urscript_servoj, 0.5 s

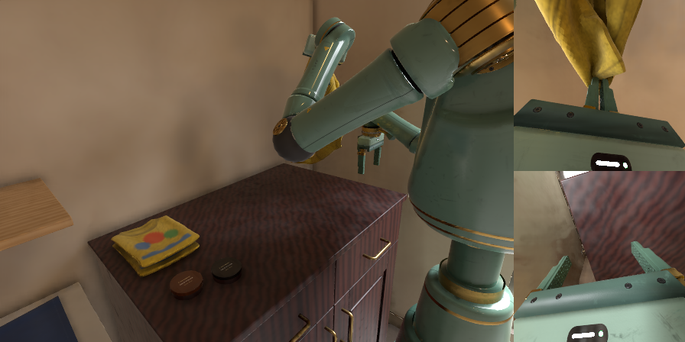R joints 15 -7 14 101 49 -148 44, 397 -280 96, 0 0 -100, 0 100 0, 110. L joints 54 11 -47 119 43 -75 32, 484 -76 490, 70 -69 -18, 71 63 32, 5. Torso joints 532. Base. Camera -78 726 487, 69 -63 -35, -69 -72 -6
servoj([0.2620, -0.1270, 0.2394, 1.7679, 0.8633, -2.5897, 0.7749]) # right
rq_move(0) # right
servoj([0.9343, 0.1997, -0.8245, 2.0740, 0.7547, -1.3054, 0.5667]) # left
rq_move(243) # left
set_torso([0.532])
set_base([0.000, 0.000, 0.0000])

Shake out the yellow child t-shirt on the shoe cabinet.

servoj([1.0484, 0.2903, -0.9237, 2.0880, 0.7604, -1.2614, 0.2956]) # left
rq_move(241) # left
